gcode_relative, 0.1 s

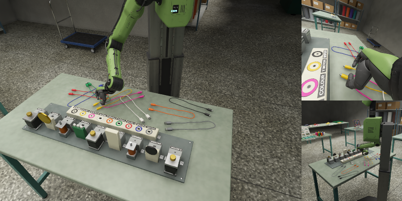R 220 -480 53, 7 -31 -95, -90 -43 8, 13, tips 17 27 106, 17 67 108, 6 43 74, -10 40 66. Base. Camera 1104 -310 796, -74 12 -66, 17 99 -1

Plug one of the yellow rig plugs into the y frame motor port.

G91 G1 X0.9 Y-0.9 Z-7.6 A0.4 B-0.6 C-0.3 S13.3
